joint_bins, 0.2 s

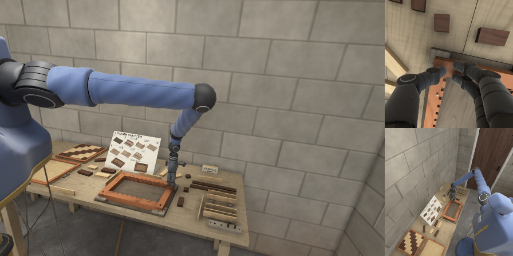R joints 49 93 -88 106 -51 -8 -68, 400 -734 72, 0 0 -100, -98 21 0, 11, tips 0 -17 176, 15 18 178, -15 17 178. Torso joints 919. Base. Camera -637 -641 790, 94 -18 -29, -16 -98 9

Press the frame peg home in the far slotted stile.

128 128 128 128 128 128 128 29 128 126 129 128 128 128 128 128 128 128 128 128 128
